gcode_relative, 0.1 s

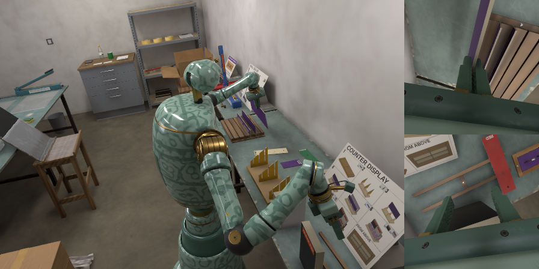R 381 -526 203, 30 -26 -92, -21 -96 21, 60. L 501 516 175, 19 9 -98, -98 0 -19, 3. Base. Camera -50 -1082 933, 9 87 -48, 98 -17 -13

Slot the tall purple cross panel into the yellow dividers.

T2 G91 G1 X-1.9 Y-26.9 Z4.0 A1.0 B-2.7 C0.1 S0.4
